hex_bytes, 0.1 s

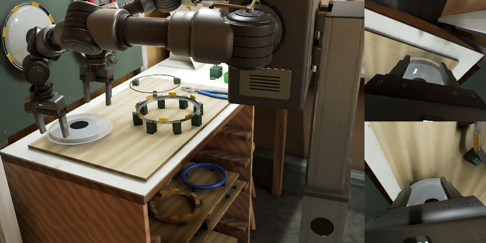R -320 574 1391, -6 99 -13, 93 0 -38, 75. L -413 575 1160, 4 99 11, -92 0 38, 75. Base. Camera 1576, -2 43 90, 100 4 0

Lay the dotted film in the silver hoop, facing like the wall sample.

800800800800800800517800800800800800800517800800800
